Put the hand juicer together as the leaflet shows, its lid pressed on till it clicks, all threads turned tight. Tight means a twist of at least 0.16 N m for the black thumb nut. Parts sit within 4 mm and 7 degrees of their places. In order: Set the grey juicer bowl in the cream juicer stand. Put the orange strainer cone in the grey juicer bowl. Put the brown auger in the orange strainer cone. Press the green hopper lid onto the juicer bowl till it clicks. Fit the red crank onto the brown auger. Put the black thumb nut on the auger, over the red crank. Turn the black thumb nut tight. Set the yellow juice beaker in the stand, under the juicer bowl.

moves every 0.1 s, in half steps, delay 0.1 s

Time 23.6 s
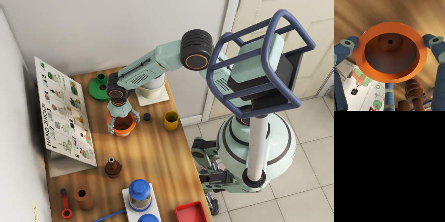C560 R465867454500600499547500412112t500439648i557532649m443532649e534751454

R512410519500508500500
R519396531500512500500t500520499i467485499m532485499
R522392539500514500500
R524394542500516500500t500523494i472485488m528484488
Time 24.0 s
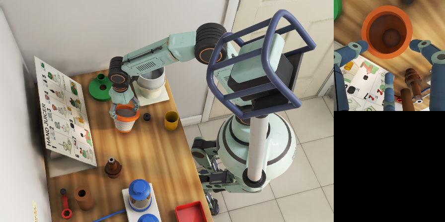C560 R469845461499600499539500408059t500458647i530518649m469518649e547743455

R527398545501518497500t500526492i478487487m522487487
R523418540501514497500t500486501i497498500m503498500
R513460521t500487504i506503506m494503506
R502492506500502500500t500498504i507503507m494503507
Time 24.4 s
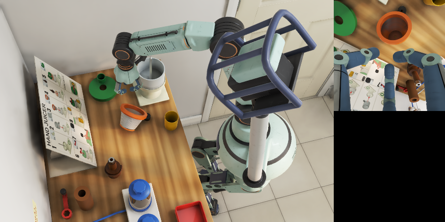C560 R474828468499600500530500405038t500461646i518510644m482511644e556739455

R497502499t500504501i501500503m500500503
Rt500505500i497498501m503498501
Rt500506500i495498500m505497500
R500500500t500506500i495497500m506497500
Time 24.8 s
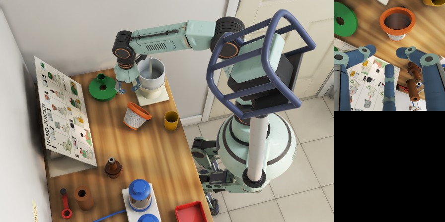C560 R474828468499600500530500405034t500467647i518510647m482510647e555739455

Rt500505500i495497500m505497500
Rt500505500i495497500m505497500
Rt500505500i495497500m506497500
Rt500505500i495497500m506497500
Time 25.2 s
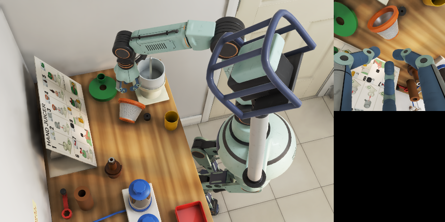C560 R474828468499600500530500405018t500476647i512507647m489507647e555739455

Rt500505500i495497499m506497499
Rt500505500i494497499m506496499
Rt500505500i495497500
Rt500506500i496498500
